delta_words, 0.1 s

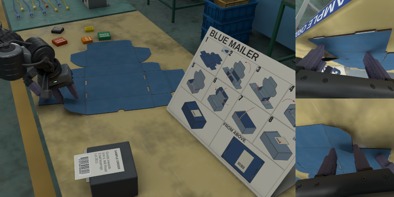R -260 593 797, 19 94 30, -95 24 -17, 40. L -333 618 876, 64 73 -23, 34 0 94, 94. Base. Camera 1489, 0 60 80, 100 0 0

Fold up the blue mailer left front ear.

R right 16 up 20 away 2 tipaway 1 tipright 5 close 1 L left 4 down 10 away 1 tipleft 1 open 1 B500500500
